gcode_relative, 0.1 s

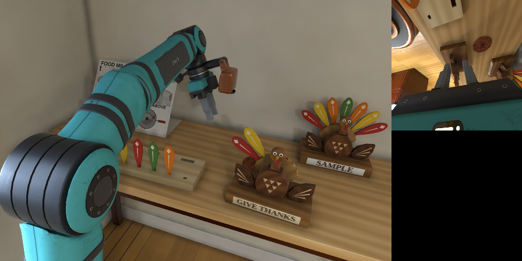R 710 41 249, 4 -38 -92, 100 10 0, 30. Camera -8 -260 606, 79 39 -48, 46 -89 4

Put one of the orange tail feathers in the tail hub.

G91 G1 X-16.8 Y18.3 Z-10.7 A3.9 B0.9 C0.8 S30.2
